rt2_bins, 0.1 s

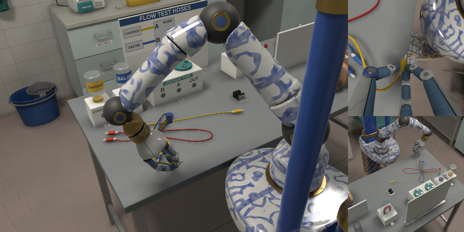R 274 275 65, -15 -47 -87, -95 30 0, 6, tips 0 -23 145, 7 0 148, -2 2 146. Base. Camera -355 570 720, 74 -37 -57, -48 -87 -6

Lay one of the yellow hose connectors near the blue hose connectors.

0 135 137 142 129 127 110 196 128 130 126 126 127 124 130 127 124 128 128 128
